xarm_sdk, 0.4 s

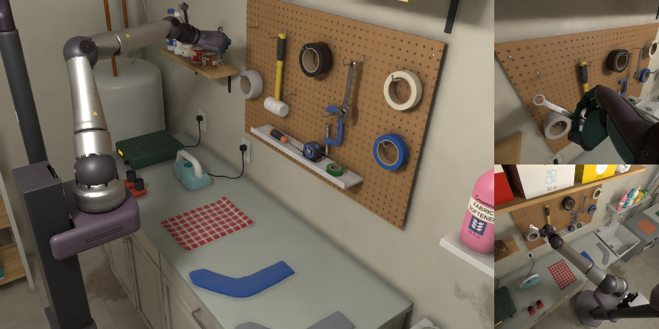R 681 309 713, 64 40 -66, 65 -73 19, 4, tips 17 30 107, 19 52 107, 7 44 65, -10 41 58, -21 41 53. Camera -234 -1140 1183, 51 70 -50, 82 -58 2
arm.set_servo_cartesian([680.6, 308.5, 712.9, 163.5, -46.6, 53.9])
arm.set_gripper_position(31)
arm.move_thumb(16.7, 29.9, 106.7)
arm.move_index(19.5, 52.5, 106.8)
arm.move_middle(6.7, 44.3, 65.2)
arm.move_ring(-9.6, 41.4, 58.4)
arm.move_little(-21.3, 41.3, 52.9)

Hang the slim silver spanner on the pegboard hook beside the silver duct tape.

arm.set_servo_cartesian([759.4, 299.6, 740.9, 164.9, -49.3, 51.4])
arm.set_gripper_position(7)
arm.move_thumb(16.9, 31.6, 105.2)
arm.move_index(19.9, 49.5, 105.4)
arm.move_middle(6.6, 44.4, 66.0)
arm.move_ring(-9.7, 41.5, 58.3)
arm.move_little(-21.0, 41.3, 52.7)
